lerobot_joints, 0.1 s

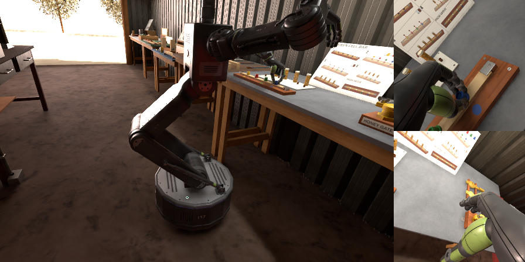R joints 118 66 -75 118 -90 97 -129, 406 -276 1095, 0 0 -100, 100 0 0, 96, tips 15 -12 123, 21 106 124, 4 106 125, -13 107 122, -28 104 102. L joints 92 30 -96 120 -133 78 -95, 464 31 869, 9 -2 -100, -98 19 -10, 9, tips 16 -35 124, 23 -57 125, 5 -60 124, -10 -43 56, -22 -41 51. Torso joints 311. Base. Camera -242 -1052 1132, 20 87 -45, 98 -20 5
{"right_j1.pos": 117.9, "right_j2.pos": 66.4, "right_j3.pos": -75.5, "right_j4.pos": 117.6, "right_j5.pos": -90.3, "right_j6.pos": 97.2, "right_j7.pos": -129.2, "right_grip.pos": 100, "right_thumb_x.pos": 14.9, "right_thumb_y.pos": -12.0, "right_thumb_z.pos": 123.1, "right_index_x.pos": 21.1, "right_index_y.pos": 105.6, "right_index_z.pos": 124.2, "right_middle_x.pos": 3.9, "right_middle_y.pos": 106.3, "right_middle_z.pos": 125.3, "right_ring_x.pos": -12.5, "right_ring_y.pos": 106.7, "right_ring_z.pos": 121.6, "right_little_x.pos": -28.1, "right_little_y.pos": 104.3, "right_little_z.pos": 102.2, "left_j1.pos": 92.2, "left_j2.pos": 30.4, "left_j3.pos": -95.8, "left_j4.pos": 119.7, "left_j5.pos": -133.1, "left_j6.pos": 78.0, "left_j7.pos": -95.1, "left_grip.pos": 9, "left_thumb_x.pos": 15.8, "left_thumb_y.pos": -35.0, "left_thumb_z.pos": 124.5, "left_index_x.pos": 23.2, "left_index_y.pos": -57.3, "left_index_z.pos": 125.1, "left_middle_x.pos": 5.5, "left_middle_y.pos": -59.9, "left_middle_z.pos": 124.5, "left_ring_x.pos": -10.2, "left_ring_y.pos": -42.9, "left_ring_z.pos": 56.1, "left_little_x.pos": -22.1, "left_little_y.pos": -41.3, "left_little_z.pos": 51.3, "t1.pos": 311.3, "forward.pos": 0.0, "left.pos": 0.0, "turn_left.pos": 0.0}

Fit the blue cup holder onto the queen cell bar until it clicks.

{"right_j1.pos": 117.9, "right_j2.pos": 66.3, "right_j3.pos": -75.5, "right_j4.pos": 117.4, "right_j5.pos": -90.3, "right_j6.pos": 97.1, "right_j7.pos": -129.4, "right_grip.pos": 100, "right_thumb_x.pos": 14.9, "right_thumb_y.pos": -12.0, "right_thumb_z.pos": 123.1, "right_index_x.pos": 21.1, "right_index_y.pos": 105.6, "right_index_z.pos": 124.3, "right_middle_x.pos": 3.9, "right_middle_y.pos": 106.3, "right_middle_z.pos": 125.3, "right_ring_x.pos": -12.6, "right_ring_y.pos": 106.7, "right_ring_z.pos": 121.6, "right_little_x.pos": -28.2, "right_little_y.pos": 104.3, "right_little_z.pos": 102.2, "left_j1.pos": 90.8, "left_j2.pos": 30.1, "left_j3.pos": -97.0, "left_j4.pos": 119.3, "left_j5.pos": -134.6, "left_j6.pos": 77.3, "left_j7.pos": -94.6, "left_grip.pos": 0, "left_thumb_x.pos": 17.9, "left_thumb_y.pos": -60.0, "left_thumb_z.pos": 114.5, "left_index_x.pos": 21.0, "left_index_y.pos": -45.8, "left_index_z.pos": 120.7, "left_middle_x.pos": 5.2, "left_middle_y.pos": -48.1, "left_middle_z.pos": 119.6, "left_ring_x.pos": -10.3, "left_ring_y.pos": -43.1, "left_ring_z.pos": 55.7, "left_little_x.pos": -21.7, "left_little_y.pos": -41.3, "left_little_z.pos": 51.4, "t1.pos": 311.0, "forward.pos": 0.1, "left.pos": 0.0, "turn_left.pos": 0.0}
